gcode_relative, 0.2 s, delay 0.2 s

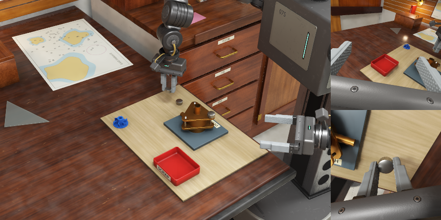R 535 -129 107, 0 1 -100, 69 -73 0, 25. L 481 351 256, 74 -66 -11, -67 -74 -5, 110. Base. Camera 1146 1081 1065, -35 -71 -62, -90 44 1

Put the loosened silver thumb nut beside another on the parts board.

T1 G91 G1 X0.4 Y-0.4 Z-28.7 A0.0 B0.1 C-18.5 S15.8
